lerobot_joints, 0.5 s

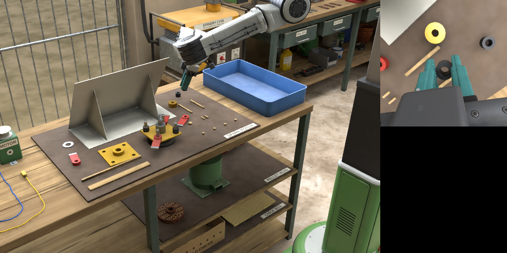R joints -67 68 102 103 -46 -87 -101, 770 138 103, 18 29 -94, 86 -50 1, 24. Torso joints 580. Base. Camera -628 1198 903, 68 -53 -50, -62 -78 -1
{"j1.pos": -66.9, "j2.pos": 68.1, "j3.pos": 102.0, "j4.pos": 102.9, "j5.pos": -46.1, "j6.pos": -87.2, "j7.pos": -100.9, "grip.pos": 25, "t1.pos": 580.3, "forward.pos": 0.0, "left.pos": 0.0, "turn_left.pos": 0.0}

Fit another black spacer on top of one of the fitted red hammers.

{"j1.pos": -86.6, "j2.pos": 74.5, "j3.pos": 107.3, "j4.pos": 119.6, "j5.pos": -48.0, "j6.pos": -85.7, "j7.pos": -98.4, "grip.pos": 14, "t1.pos": 580.1, "forward.pos": 0.0, "left.pos": 0.0, "turn_left.pos": 0.0}
